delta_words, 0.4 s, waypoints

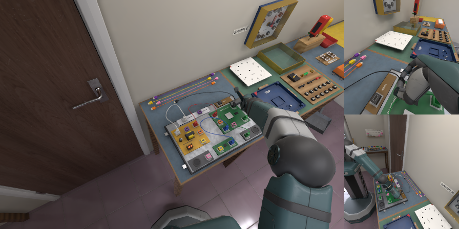R 327 706 516, -40 82 42, 84 15 52, 3, tips 18 33 106, 18 59 108, 6 44 65. Base. Head 77 58. Camera 742, 0 85 52, 100 0 0

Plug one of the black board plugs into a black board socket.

R left 1 down 8 away 1 tipaway 0 close 3t500502499i500497498m500500500 E499500
